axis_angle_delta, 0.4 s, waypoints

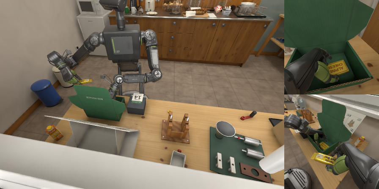R 366 -304 171, -17 44 -88, 95 32 -2, 17, tips 15 24 125, 15 68 126, 7 45 63, -10 42 56, -22 42 51. L 490 -144 50, -4 -55 -84, -100 7 0, 41, tips 15 -8 124, 15 -86 126, 6 -43 74, -10 -40 66, -21 -39 59. Base. Camera 1098 141 756, -70 0 -71, 2 100 -2

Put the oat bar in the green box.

right position: 5.5 7.5 -2.2; rotation: 0.52 -0.85 0.00 0.7; gripper: 0.2; thumb: 0.0 1.0 -0.2; index: 0.1 -1.0 -0.2; middle: 0.0 0.0 0.0; ring: 0.0 0.0 0.0; little: 0.1 0.0 0.1
left position: 0.2 2.9 6.8; rotation: -0.44 -0.22 0.87 4.1; gripper: 4.1; thumb: 0.0 0.0 0.0; index: 0.0 0.0 0.0; middle: 0.0 0.0 -0.1; ring: 0.0 0.0 0.0; little: 0.0 0.0 0.0
base: 0.0 0.0 0.0
